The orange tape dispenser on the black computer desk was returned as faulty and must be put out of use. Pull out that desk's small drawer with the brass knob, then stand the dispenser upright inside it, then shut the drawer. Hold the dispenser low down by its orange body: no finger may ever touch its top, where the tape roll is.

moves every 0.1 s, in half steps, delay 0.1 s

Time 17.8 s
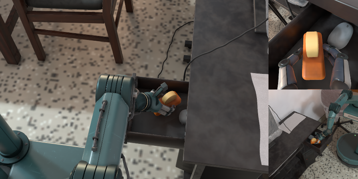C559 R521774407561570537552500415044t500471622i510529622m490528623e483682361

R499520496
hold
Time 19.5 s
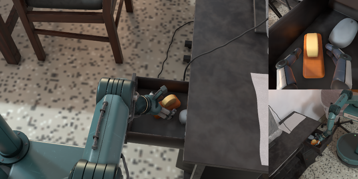C559 R521775407561570537552500415063t500462622i510537623m490542623e483685361

R490404502502504500500t500505500i500495500m500495500
R467412509502514502500t500511500m500487500
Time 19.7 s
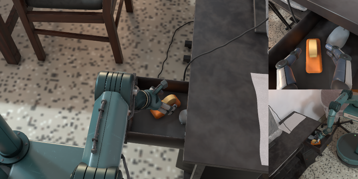C559 R521765407561570537552500415063t500462622i510537623m490541623e483676360

R442432517505524503500t500506500i500495500m500487500
R425460523505530505500t500504500i500495500m500494500
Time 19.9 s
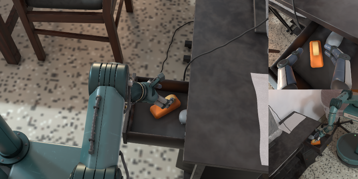C559 R517757408563570535547502412051t500468622i510533623m490534623e480667361

R417482525506534507500t500503500i500495500m500495500
R413494524508536506500i500495500
